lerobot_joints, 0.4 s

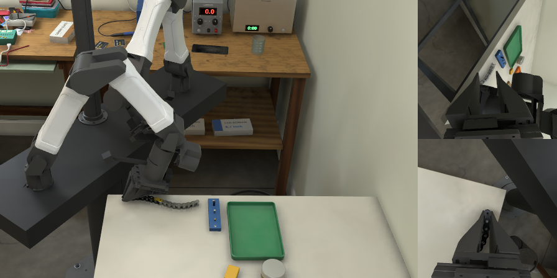R joints 39 30 114 57 92 -6, 237 -169 14, -25 -24 -94, -72 70 1, 11. L joints 78 14 123 21 136 -18, 257 8 97, 76 -11 -64, 65 12 75, 30. Camera 972 -911 1000, -43 67 -60, 82 57 5
{"right_j1.pos": 39.0, "right_j2.pos": 29.6, "right_j3.pos": 113.8, "right_j4.pos": 56.6, "right_j5.pos": 91.7, "right_j6.pos": -6.4, "right_grip.pos": 15, "left_j1.pos": 78.0, "left_j2.pos": 13.6, "left_j3.pos": 122.6, "left_j4.pos": 21.2, "left_j5.pos": 136.1, "left_j6.pos": -17.7, "left_grip.pos": 40}

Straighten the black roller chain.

{"right_j1.pos": 39.9, "right_j2.pos": 29.6, "right_j3.pos": 113.9, "right_j4.pos": 56.5, "right_j5.pos": 92.8, "right_j6.pos": -8.5, "right_grip.pos": 12, "left_j1.pos": 78.0, "left_j2.pos": 13.6, "left_j3.pos": 122.6, "left_j4.pos": 21.2, "left_j5.pos": 136.1, "left_j6.pos": -17.7, "left_grip.pos": 40}
